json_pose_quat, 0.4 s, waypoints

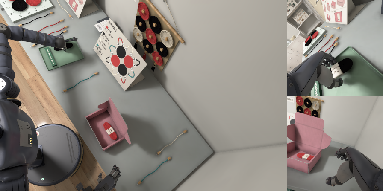R 448 -277 961, 21 49 -85, 93 18 33, 80, tips 16 0 124, 21 94 125, 4 95 126, -13 95 122, -27 92 108. L 341 666 826, 0 0 -100, 10 -100 0, 57, tips 15 -11 124, 21 -83 125, 4 -83 125, -13 -84 121, -28 -86 109. Camera 451 -253 2169, 25 28 -93, 94 -29 17
{"right": {"position": [0.448, -0.277, 0.961], "rotation": [0.067, -0.581, -0.765, -0.269], "gripper": 0.080, "thumb": [0.016, 0.000, 0.124], "index": [0.021, 0.094, 0.125], "middle": [0.004, 0.095, 0.126], "ring": [-0.013, 0.095, 0.122], "little": [-0.027, 0.092, 0.108]}, "left": {"position": [0.341, 0.666, 0.826], "rotation": [0.000, 0.999, 0.048, -0.002], "gripper": 0.057, "thumb": [0.015, -0.011, 0.124], "index": [0.021, -0.083, 0.125], "middle": [0.004, -0.083, 0.125], "ring": [-0.013, -0.084, 0.121], "little": [-0.028, -0.086, 0.109]}}

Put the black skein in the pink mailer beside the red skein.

{"right": {"middle": [0.004, 0.094, 0.126], "little": [-0.028, 0.096, 0.106]}, "left": {"position": [0.340, 0.666, 0.819], "rotation": [0.000, 0.999, 0.048, -0.001], "thumb": [0.015, -0.010, 0.124], "middle": [0.004, -0.084, 0.125]}}
